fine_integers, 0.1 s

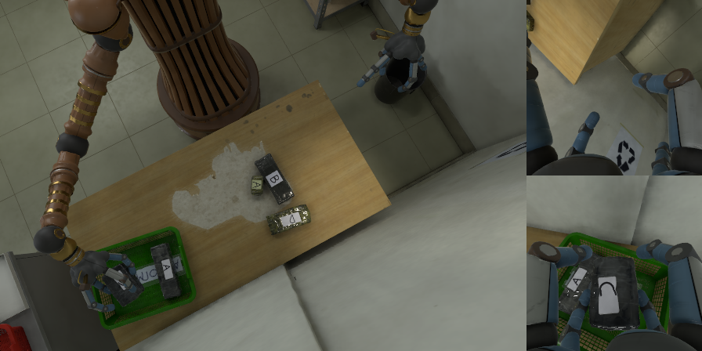R 842 -625 915, 77 17 -62, -28 -79 -55, 108, tips 0 -62 179, 62 0 179, 4 66 179, -65 -6 179. L 635 568 929, 42 -28 -86, -90 0 -44, 87, tips 0 54 179, 146 0 157, 0 -53 179, -144 0 160. Camera 895 -89 2082, -14 6 -99, 47 88 -1
84228,-62521,91468,-24032,7032,-10646,10805,0,-6150,17901,6152,-14,17921,403,6615,17913,-6544,-577,17901,63475,56766,92863,-19907,21347,-7671,8750,0,5370,17885,14603,-1,15735,1,-5340,17881,-14364,-1,15974

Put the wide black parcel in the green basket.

84404,-62504,88482,-23977,7024,-10693,9348,0,-6163,17930,6188,-13,17926,-2792,1980,16106,-1925,2667,16103,63481,56744,92874,-19909,21346,-7679,8752,0,5421,17885,14609,-1,15729,6,-5324,17872,-14626,-1,15727
